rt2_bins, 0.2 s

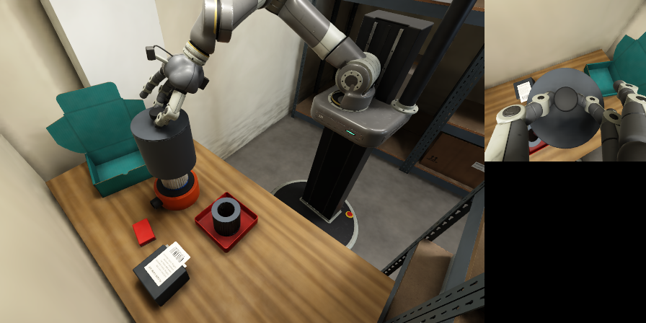R 699 -217 430, 61 -21 -77, -34 -94 0, 30, tips 0 -28 175, 30 95 176, 0 25 177, -30 94 176. Base. Camera 884 342 811, -46 -52 -72, -76 65 1

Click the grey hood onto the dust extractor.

0 123 99 126 127 128 119 229 128 128 128 128 128 128 128 128 128 128 128 128 128 128 128
